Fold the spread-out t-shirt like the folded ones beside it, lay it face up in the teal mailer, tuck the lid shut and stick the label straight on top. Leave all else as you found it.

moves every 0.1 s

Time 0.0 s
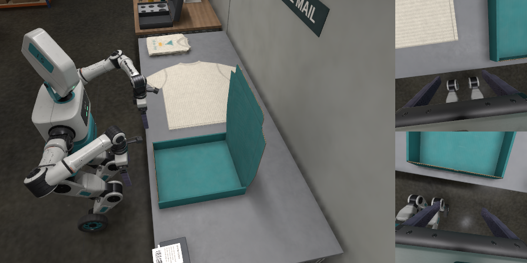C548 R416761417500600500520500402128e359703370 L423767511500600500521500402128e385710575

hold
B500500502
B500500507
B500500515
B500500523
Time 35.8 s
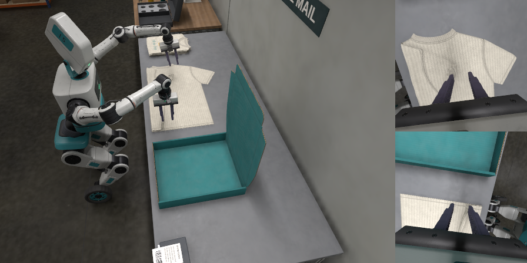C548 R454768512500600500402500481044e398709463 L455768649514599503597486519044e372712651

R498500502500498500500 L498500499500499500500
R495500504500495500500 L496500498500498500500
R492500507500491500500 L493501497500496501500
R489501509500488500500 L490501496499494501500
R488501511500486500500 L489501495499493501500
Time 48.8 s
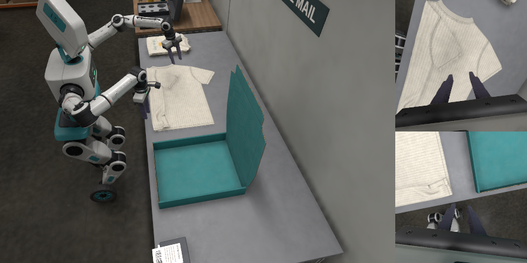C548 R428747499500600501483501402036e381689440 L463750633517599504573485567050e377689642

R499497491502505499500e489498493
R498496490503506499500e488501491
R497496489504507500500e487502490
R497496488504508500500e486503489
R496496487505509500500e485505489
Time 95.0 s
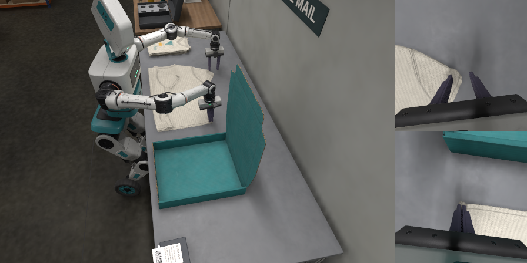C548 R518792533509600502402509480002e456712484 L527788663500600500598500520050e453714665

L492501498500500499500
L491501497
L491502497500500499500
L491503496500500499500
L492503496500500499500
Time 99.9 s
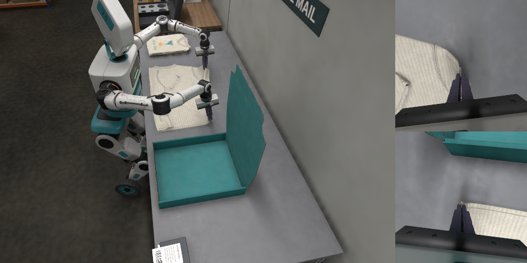C548 R517788533518598504404518481002e454709478 L511782658504600501598496520004e438708681

R493492498501500495500 L486475497500500500500e488488507
R493492498501500495500 L483477496500500500500e487491508
R492493499501500495500 L481479496e485493509
R491494498501500495500 L479481496500500500500
R490495498501500496500e492491487 L477483495
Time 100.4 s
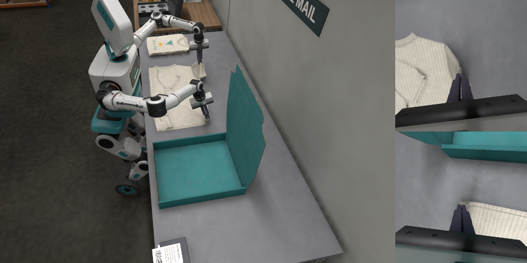C548 R513784532527596506406528481002e450705470 L501770656505600501598495520004e430703686

R490495498502500496500 L476485495500500500500
R489496498502500495500 L475486495
R489497497501500495500 L474489494
R489497497501500495500 L473492494
R488499498501500495500 L472496495500500500500
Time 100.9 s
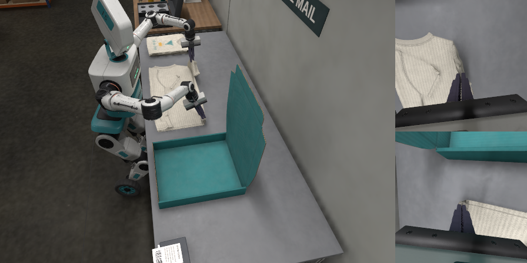C548 R506782531537593508409538482002e445702463 L486763653506600501598494520004e420704691

R488500498501500495500 L472498494
R488500498501500495500 L472499494
R488500497501500495500 L472501494
R488501497501500495500 L472504494500500500500
R488502497501500495500 L473507494
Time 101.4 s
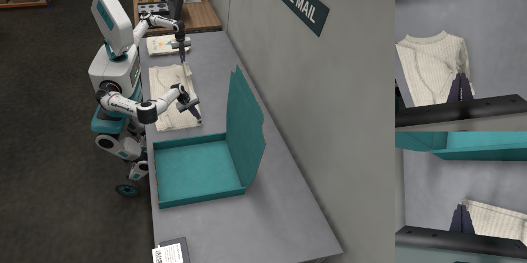C548 R500782529546588510413547483002e441702457 L471764650507600502598492520004e410709696

R489504498501500495500e494501492 L474510494
R489505498501500495500e494500492 L475513494
R490505498501500495500 L476516495500500500500
R491506498501500495500 L477518496
R491507498501500494500 L480521496
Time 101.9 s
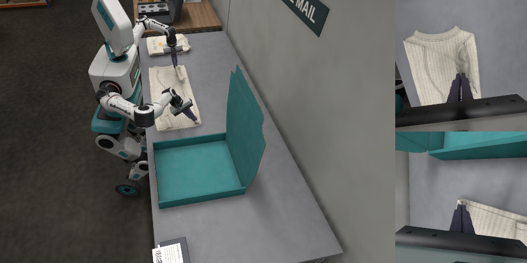C548 R494785528555583512419556484002e438704452 L457773647508600502598492520004e402716699

R492508499502500494500 L483523496
R494508499502500494500 L486524497
R496508499501500494500 L489525498500500499500
R497508499501500495500 L492524498
R498507500501500496500 L495521499
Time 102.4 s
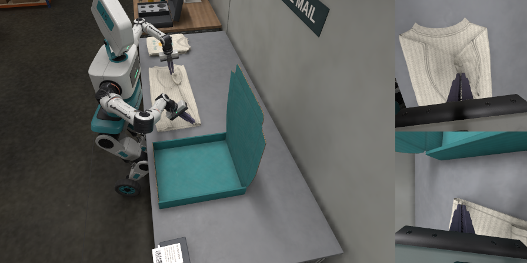C548 R491790528563576514425565485002e437710449 L451786646508600502598492520004e396721700

R499506500501500497500 L497517499
R499504500501500497500 L499512500
hold
L500501500
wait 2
R500499500500500500512 L500501500500500500514
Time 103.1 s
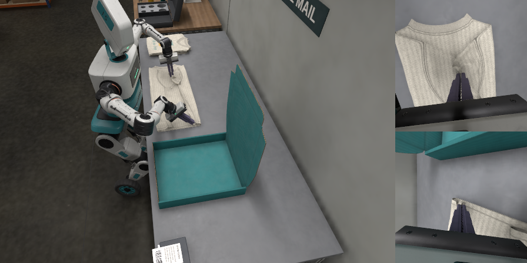C548 R491791528566574515427567486002e437713449 L451790645508600502598492520004e395721700

R500499500500500500518 L500501500499500501522
R500498500 L499501500
L498501500500500501500
L497501499500500502500
R499499499 L497500498
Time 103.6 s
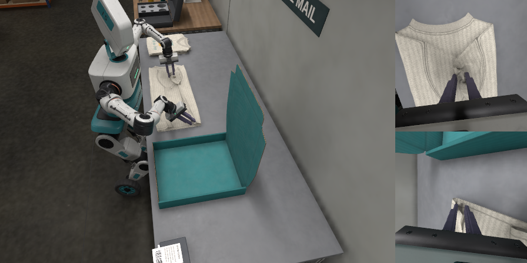C548 R491790528566574515427567486020e437713449 L450791645506600501598494520026e395721700

L497500499
R499499500 L497500499
hold
hold
hold
hold
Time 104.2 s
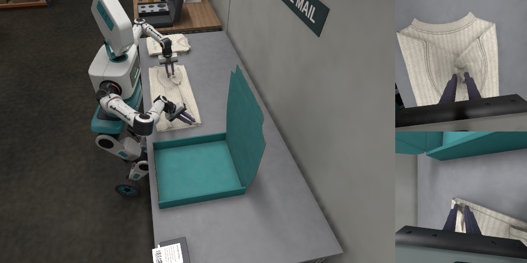C548 R491790528566574515427567486020e437712448 L449791645505600501598494520026e395721700

R498501500499500501500 L496500498500500502500
R495501499499500502500 L491501496499500503500
R493500498500500503500 L486501495499500504500
R491500498500500503500 L482501493499500506500
R489501498499500504500e499493500 L480501491498500508500
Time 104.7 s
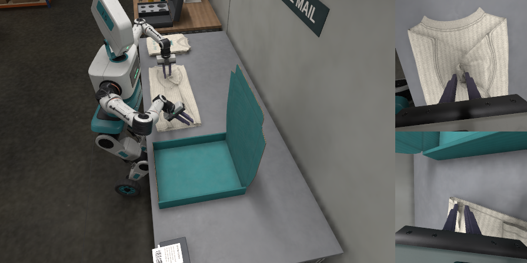C548 R487790527562577514424564485020e436712448 L442791642497600500598503520026e395721700

R489501497498500505500 L480501492498500509500
R489500498499500505500 L481501493498500509500
R489500498499500505500 L483500494498500508500
R490499497498500506500 L487498495498500507500
R491497497498500507500 L490495497499500506500
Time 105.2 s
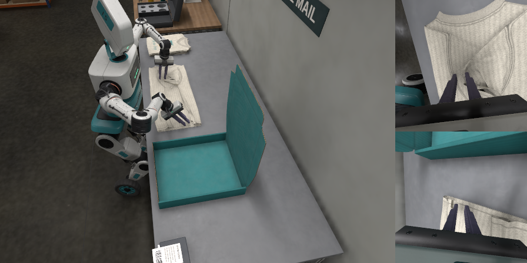C548 R481790525554584512418555484020e435708448 L433791639483598496596518519026e397720700

R492491497498500509500 L492489498499500505500
R492485497498500510520 L494483499499500503524
R492481498498500510500 L496480500
R493481497497500510500 L498481499
R494483497497500510500e498484504 L502482500500500499500
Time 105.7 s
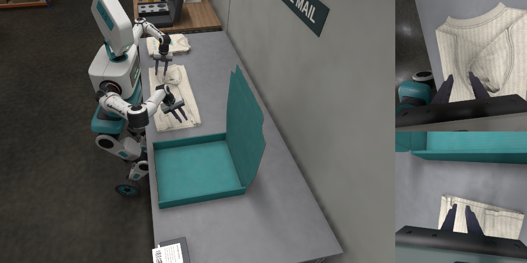C548 R477781524537592508409538481037e433700448 L431781638480598495596521519050e397720700

R495484497498500509500e497484504 L505483501501500498500
R496483497498500509500e498488503 L507484501501500497500
R496484497498500509500 L509484501501500497500
R496486497498500508500 L511486502501500498500
R497488498498500507500 L511488502500500498500
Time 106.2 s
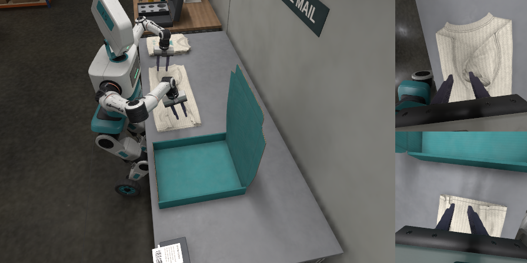C548 R474773522522598505405522480040e432694450 L435773639485599497597516520050e399718699

R498491499499500505500 L509491501500500498500
R499493499499500503500 L506494501
L504497501
R500500500500500501500
L500500500
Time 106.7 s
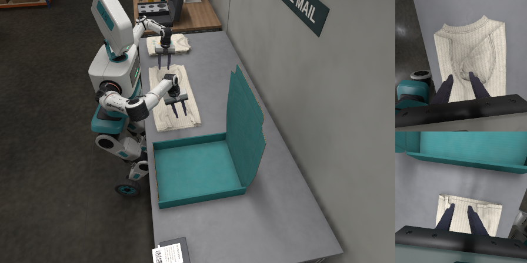C548 R474770522517598504404517480040e433692451 L438770639486599497597515520050e401716699

hold
hold
L503500501500503499503
L507501503500506498500
L511502505500510497500
L514502506500513497500
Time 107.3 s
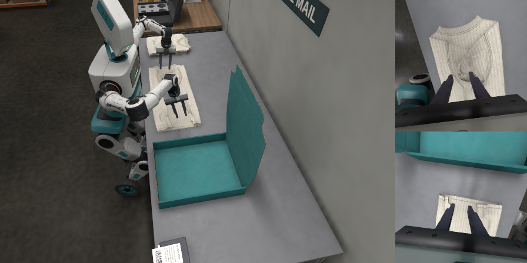C548 R474770522517598504404517480040e433692451 L441771641488599498599512511053e401716699

L518504506500516496500
L519506506500518496500
L519508506500518496500
L518509505499518495500
L517510504499518495500
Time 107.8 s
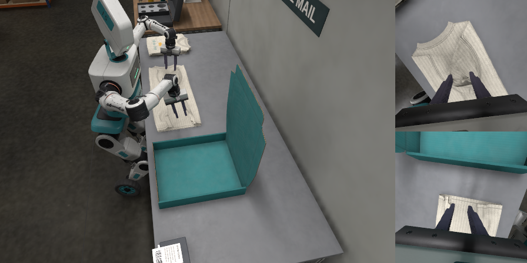C548 R474770522517598504404517480040e433692451 L451774644495600500597504478053e403716699

L516513504500518495500
L516519503500518497500
L515524501500517499500
L510525499500513499500
L505523497500509499500
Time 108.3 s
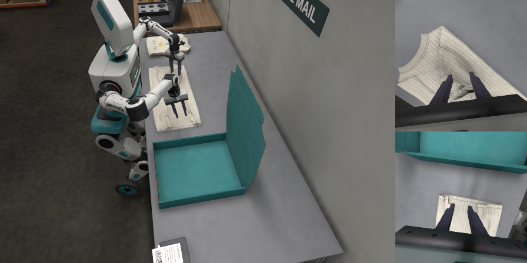C548 R474770522517598504404517480040e433692451 L458785645500600500586500448053e406717698

L501517497500505500500
L499511497
L498506498
hold
hold
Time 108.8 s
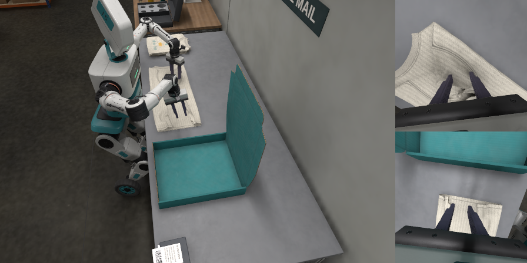C548 R474770522517598504404517480040e433692451 L458791643499600500583501445053e407718698

hold
L499500498
L498500496
L496500494
L495500492
L494500490
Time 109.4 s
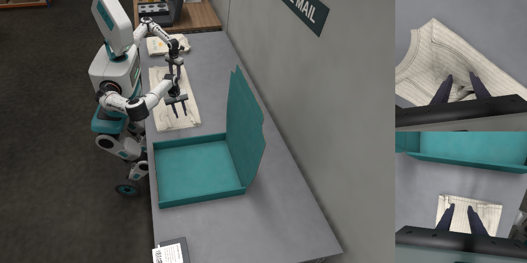C548 R474770522517598504404517480040e433692451 L457791641500600500583500445053e408718698

L493500489
L493500489e506495497
L493500489499500501500
L493499488
L493500488
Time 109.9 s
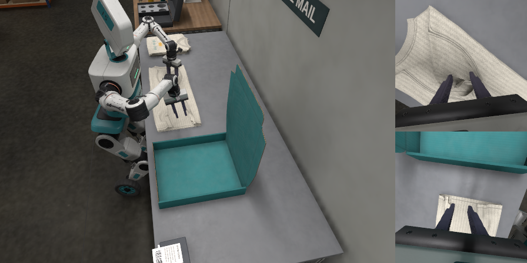C548 R474770522517598504404517480040e433692451 L453791635499600500583501445053e411716697

L493500488
L493500488500500501500
L493500488
L493500489499500502500
L493500489499500502500
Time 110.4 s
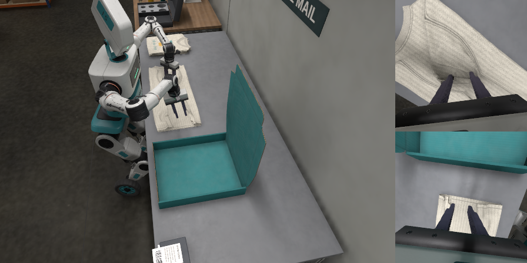C548 R474770522517598504404517480040e433692451 L449791628497600499583502445053e416715695

L493500488500500502500
L492501488500500503500
L492501489499500503500
L494500490
L495500491499500501500
